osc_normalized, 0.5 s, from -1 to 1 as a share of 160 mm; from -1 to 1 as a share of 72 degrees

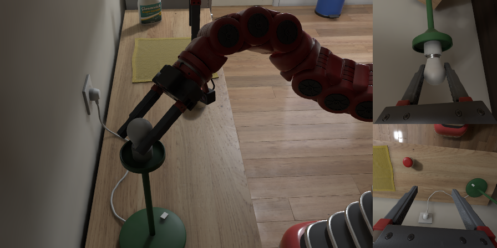R 652 -170 370, 0 0 -100, 0 100 0, 80. L 777 174 352, 67 56 -50, -64 77 0, 43. Camera 710 605 785, -4 -73 -68, -100 5 0

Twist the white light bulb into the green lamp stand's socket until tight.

[0.001, -0.004, -0.001, 0.000, 0.000, 0.000, -1.00, 0.016, -0.054, -0.005, 0.005, -0.003, -0.454, 0.17]
